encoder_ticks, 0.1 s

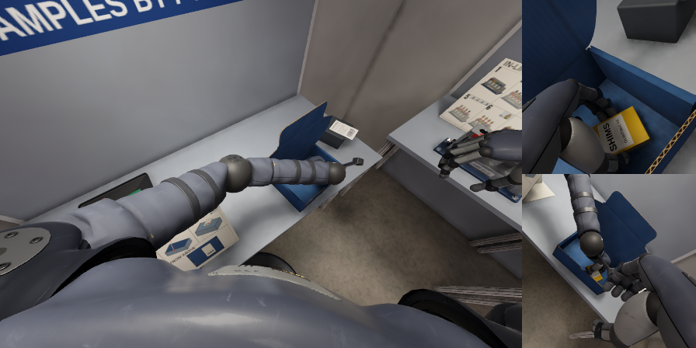R joints 53 106 -45 120 129 -66 -47, 358 -371 357, 0 0 -100, 50 87 0, 40, tips 15 19 124, 21 74 125, 4 74 125, -12 75 122, -27 77 109. L joints 56 -16 -94 52 20 -74 114, 549 -170 22, 9 -19 -98, -90 -43 0, 47, tips 15 -11 124, 24 -73 126, 6 -73 126, -10 -43 56, -22 -42 51. Torso joints 754. Base. Camera 117 10 670, 51 8 -86, 16 -99 0
2648,3249,1539,3408,3512,1295,1516,40,15,19,124,21,74,125,4,74,125,-12,75,122,-27,77,109,2685,1867,976,2641,2275,1203,3347,47,15,-11,124,24,-73,126,6,-73,126,-10,-43,56,-22,-42,51,754,0,0,2048

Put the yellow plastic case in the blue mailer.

2648,3249,1539,3408,3512,1295,1516,40,14,19,124,21,74,125,4,74,125,-12,75,121,-27,77,109,2686,1867,977,2641,2275,1203,3347,53,15,-8,124,24,-77,126,6,-77,126,-11,-44,55,-22,-42,51,754,0,0,2048
